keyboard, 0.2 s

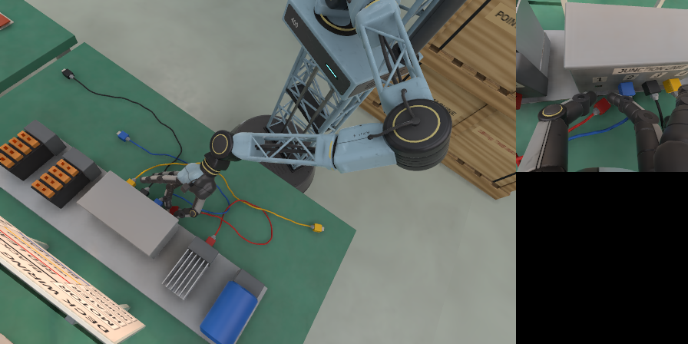R -76 913 258, -52 71 -48, -73 -8 68, 17, tips 0 -21 176, 30 124 157, 0 19 178, -30 123 158. Base. Camera 1825, 19 90 40, 98 -21 0

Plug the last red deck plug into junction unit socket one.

> x11 thumb 0 3 -1 index 0 -1 1 middle 0 -3 -2 ring 0 -1 0
